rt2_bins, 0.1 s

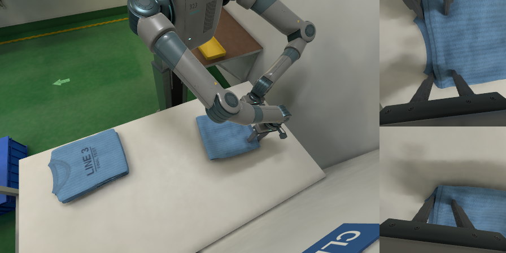R 610 52 26, -4 -10 -99, -42 -90 11, 56. L 448 127 26, -5 -10 -99, -41 -90 11, 59. Base. Camera 664 -541 921, -35 34 -87, 64 76 5

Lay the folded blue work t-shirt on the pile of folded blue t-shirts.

0 129 128 127 128 128 128 143 128 128 127 128 128 128 144 128 128 128
